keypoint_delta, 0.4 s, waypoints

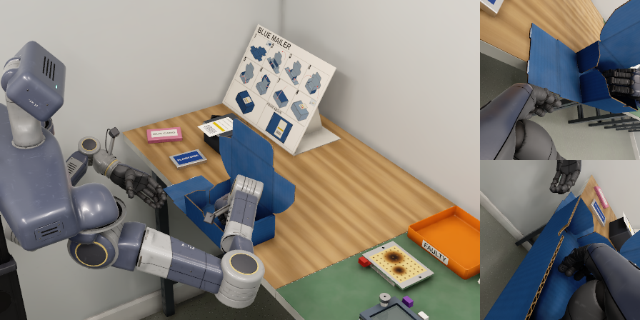R -22 1204 1569, 20 97 16, -56 -2 83, 73, tips 12 1 124, 19 89 125, 4 90 125, -13 91 122, -28 92 108. L -265 1192 1700, 40 14 -91, -80 -43 -42, 88, tips 15 5 125, 21 -98 125, 4 -98 125, -12 -98 121, -28 -98 106. Base. Camera 1221, 0 53 85, 100 0 0

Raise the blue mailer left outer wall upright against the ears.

R502516500497499501501501493t502504500i502501501m500500500r500500500l500500500 L499531495511461502515486505t500505499i500496500m500494500r500494500l500495498 B500500500
